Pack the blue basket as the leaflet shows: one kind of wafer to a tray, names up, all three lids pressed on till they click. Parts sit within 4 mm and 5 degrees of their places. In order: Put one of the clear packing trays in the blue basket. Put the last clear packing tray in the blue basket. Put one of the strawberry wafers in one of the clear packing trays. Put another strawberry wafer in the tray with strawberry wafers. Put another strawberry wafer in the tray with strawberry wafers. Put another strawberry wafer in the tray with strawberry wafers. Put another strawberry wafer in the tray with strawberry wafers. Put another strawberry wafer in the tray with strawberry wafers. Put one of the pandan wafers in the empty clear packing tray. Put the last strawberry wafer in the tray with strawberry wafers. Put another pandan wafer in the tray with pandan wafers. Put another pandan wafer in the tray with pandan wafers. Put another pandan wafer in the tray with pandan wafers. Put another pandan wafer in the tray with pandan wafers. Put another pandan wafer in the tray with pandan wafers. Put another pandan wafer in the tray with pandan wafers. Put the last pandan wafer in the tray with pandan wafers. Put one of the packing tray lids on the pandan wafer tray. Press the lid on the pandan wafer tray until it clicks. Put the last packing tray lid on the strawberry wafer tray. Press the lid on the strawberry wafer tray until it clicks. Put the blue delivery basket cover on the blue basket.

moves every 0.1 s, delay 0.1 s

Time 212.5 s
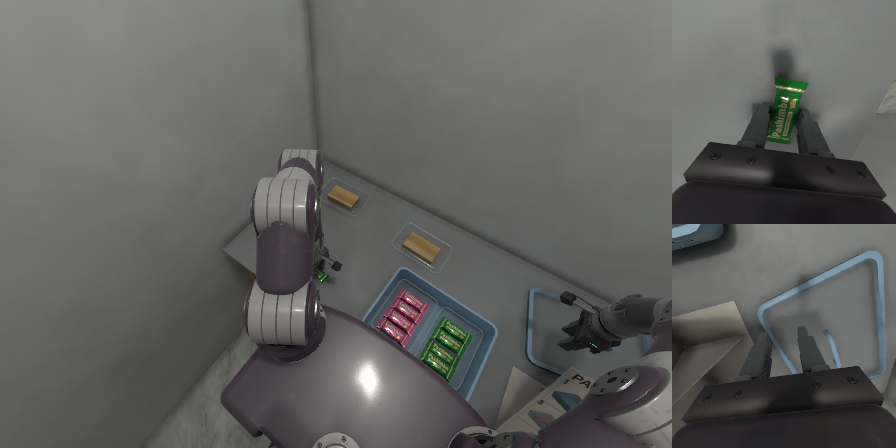C556 R655704287500600500562500579038e617593263 L480727349500600500433500425039e480600347

L503453496
L512452490500499500500
L524458483
Re499501500 L537473474500501500500e537474485
L547487467500503500500
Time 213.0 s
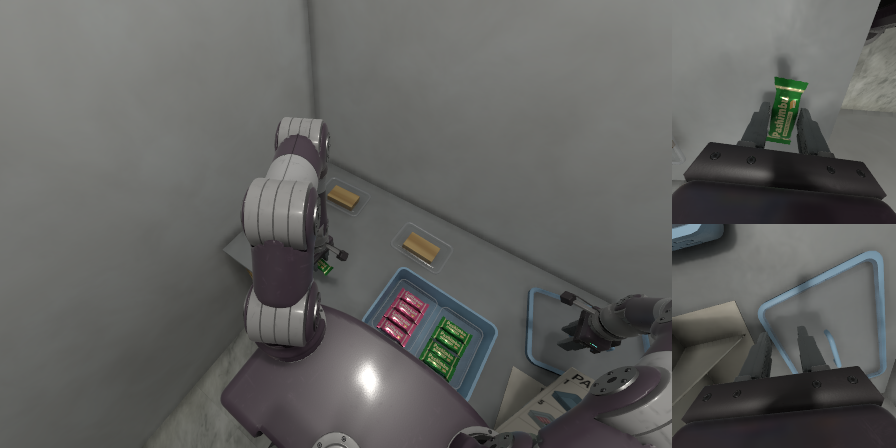C556 R655704287500600500562500579038e617594263 L488707344500600501434500425039e490579340

L552495464499500499500
L552499463499494499500
L551499463500491499500
L551499462499490498500
L552499463499494498500
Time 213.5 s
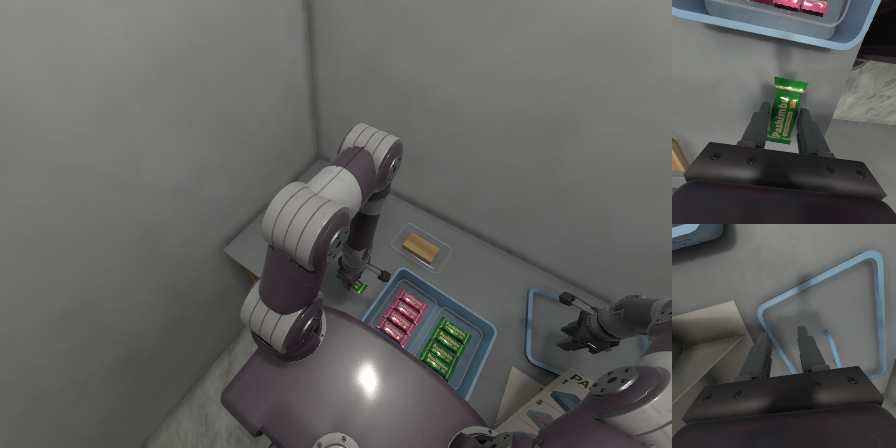C556 R655705287500600500562500579038e617594263 L516706325499600501440500420039e519578323

L551499464499500499500
L551500464499509499500
L552500463499517499500
L551499463500520499500
L551499464500517499500
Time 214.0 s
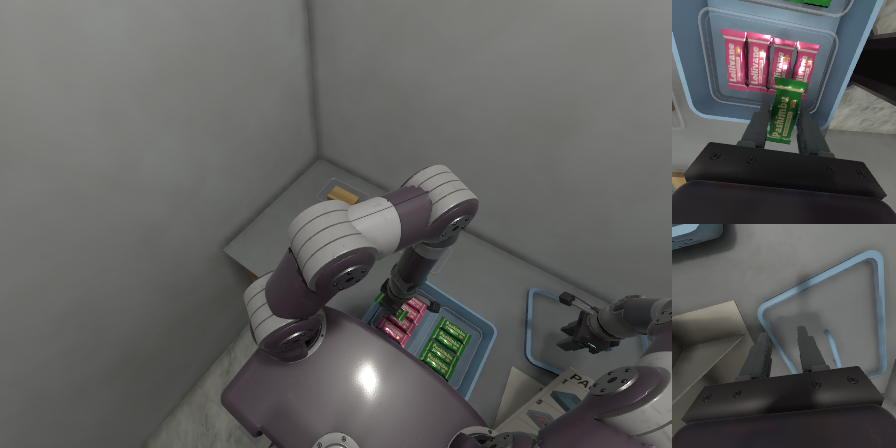C556 R655705287500600500562500579038e617594263 L544706305499600500430499429039e537579300

L551499464500505499500
L551500463500493499500
L550501463499486499500
L546504466499485499500
L530513478499490499500
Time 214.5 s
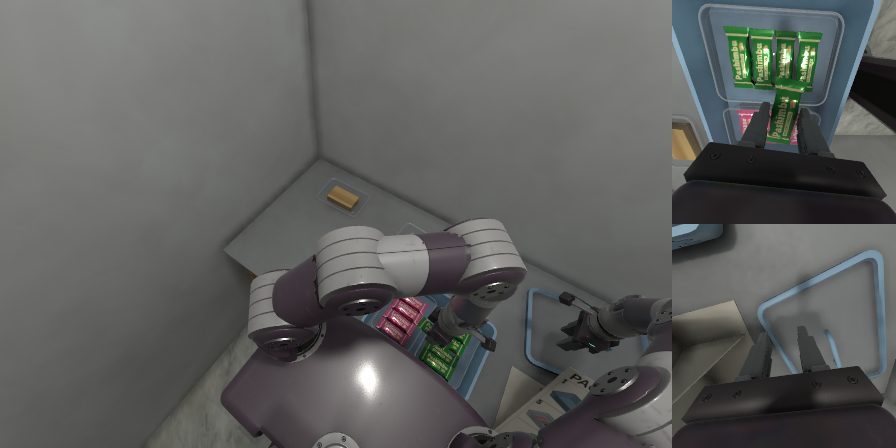C556 R655705288500600500562500579038e617594264 L574707285499600501435500424039e546585283

L513520490499495499500
L504514496
hold
hold
L499499500500500499500
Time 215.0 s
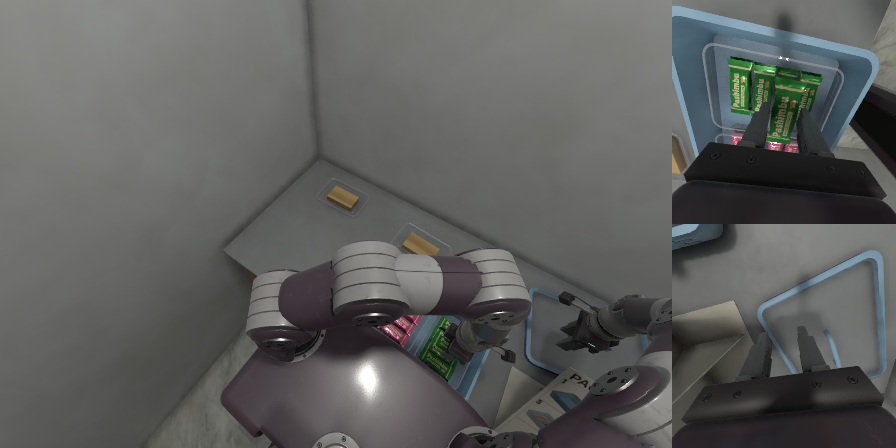C556 R655705288500600500562500579038e616594264 L578712282499600500438500421039e549592281

hold
hold
hold
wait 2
L499508499
L499518499
